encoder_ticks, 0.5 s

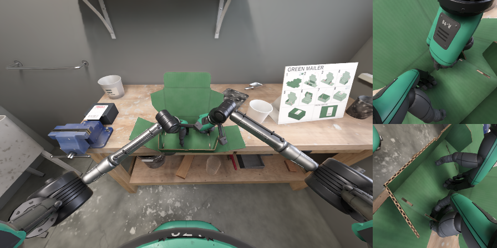R joints 44 34 -52 101 42 -73 -42, 517 -116 29, 40 -40 -82, 20 92 -35, 20, tips 14 40 123, 22 53 121, 4 97 125, -12 88 122, -27 70 109. L joints 37 23 -51 103 23 -77 43, 477 8 19, -8 -8 -99, -97 23 5, 59, tips 15 -9 125, 21 -84 125, 4 -83 123, -12 -85 121, -28 -87 109. Torso joints 325. Base. Head 0 43. Camera 98 0 504, 70 0 -71, 0 -100 0
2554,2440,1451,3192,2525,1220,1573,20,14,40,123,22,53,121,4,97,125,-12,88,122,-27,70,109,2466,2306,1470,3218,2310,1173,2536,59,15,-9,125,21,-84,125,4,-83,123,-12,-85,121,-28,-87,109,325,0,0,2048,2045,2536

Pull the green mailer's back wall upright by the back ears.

2560,2429,1441,3168,2527,1211,1565,5,18,62,113,20,39,113,6,109,124,-12,88,122,-27,70,109,2467,2297,1467,3175,2336,1178,2518,69,15,-9,125,21,-83,125,4,-103,127,-12,-85,121,-28,-87,109,324,0,0,2048,2045,2535
